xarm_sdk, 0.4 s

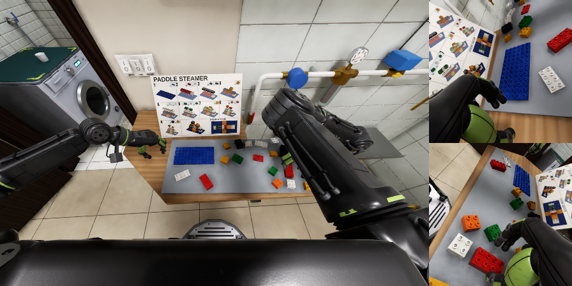R 371 -330 62, 0 0 -100, 17 99 0, 41, tips 15 19 124, 24 75 125, 6 75 125, -10 40 66, -22 39 59. L 412 246 101, 1 1 -100, -55 83 0, 41, tips 15 -19 124, 24 -75 125, 6 -75 125, -10 -40 66, -21 -39 59. Base. Head 0 54. Camera 96 2 609, 59 0 -81, 0 -100 0
right.set_servo_cartesian([370.7, -330.3, 61.6, 180.0, 0.3, 170.4])
right.set_gripper_position(366)
right.move_thumb(15.1, 18.8, 124.2)
right.move_index(23.9, 75.2, 125.3)
right.move_middle(6.0, 75.2, 125.4)
right.move_ring(-9.8, 39.8, 65.9)
right.move_little(-21.6, 39.0, 59.2)
left.set_servo_cartesian([411.9, 246.2, 100.8, 179.9, 0.5, -146.6])
left.set_gripper_position(360)
left.move_thumb(15.3, -19.2, 124.3)
left.move_index(23.7, -74.8, 125.3)
left.move_middle(6.0, -75.0, 125.5)
left.move_ring(-9.6, -40.5, 65.9)
left.move_little(-21.3, -39.4, 59.4)
base.move(0.0, 0.0, 0.0)
head.move(0.0, 53.9)

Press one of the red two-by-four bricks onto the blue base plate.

right.set_servo_cartesian([370.9, -331.6, 57.2, 179.9, 0.2, 170.4])
right.set_gripper_position(364)
right.move_thumb(15.2, 18.1, 124.1)
right.move_index(23.9, 75.0, 125.3)
right.move_ring(-9.9, 39.8, 66.1)
right.move_little(-21.4, 39.0, 59.2)
left.set_servo_cartesian([412.0, 246.0, 100.7, 179.8, 0.5, -146.6])
left.set_gripper_position(359)
left.move_thumb(15.4, -19.0, 124.3)
left.move_index(23.6, -74.7, 124.9)
left.move_middle(6.0, -74.7, 124.9)
left.move_ring(-9.7, -40.6, 65.8)
left.move_little(-21.1, -39.4, 59.4)
